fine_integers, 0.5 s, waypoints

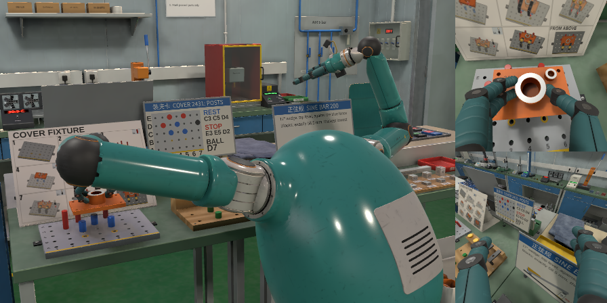R 406 -424 403, 88 21 -42, 28 -96 11, 126, tips 0 -75 146, 12 74 147, -12 74 147. L 585 290 112, 61 -31 -73, -44 -90 1, 40, tips 0 29 145, 12 -29 146, -12 -29 146. Base. Camera -642 956 547, 70 -67 -23, -70 -72 -1
40574,-42389,40286,-25526,-4501,-16613,12610,0,-7488,14559,1151,7364,14673,-1152,7365,14673,58544,29006,11217,26987,-6248,10680,4017,0,2869,14456,1151,-2851,14633,-1152,-2866,14625,0,0,0

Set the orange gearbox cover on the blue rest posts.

40515,-42363,40203,-25525,-4503,-16619,12610,0,-7487,14560,1151,7360,14675,-1152,7360,14675,58966,29154,10417,26994,-6244,10690,2627,0,346,13564,1151,-878,14095,-1151,-804,14069,-7,23,0
